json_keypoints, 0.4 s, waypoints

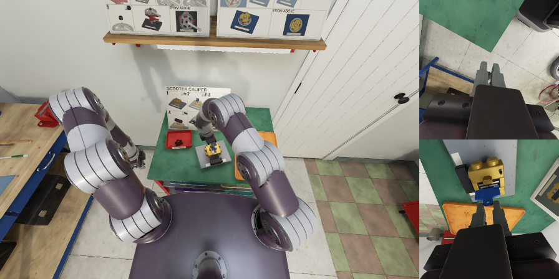R 479 3 161, 8 -26 -96, 95 31 0, 17. L 327 376 148, 0 0 -100, -95 -32 0, 10. Base. Camera 13 6 920, 54 2 -84, 4 -100 0
{"right": {"points": [469.2, 34.3, 276.4, 460.9, -2.4, 160.9, 496.3, 9.0, 160.8]}, "left": {"points": [327.4, 376.2, 268.3, 312.4, 371.6, 148.3, 341.2, 381.1, 148.2]}, "base": [0.0, 0.0, 0.000]}

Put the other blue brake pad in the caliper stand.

{"right": {"points": [469.7, 37.3, 276.5, 470.0, 3.1, 161.0, 489.1, 9.6, 160.9]}, "left": {"points": [327.2, 375.5, 268.4, 313.3, 371.4, 148.5, 340.1, 380.3, 148.4]}, "base": [0.0, 0.1, 0.000]}
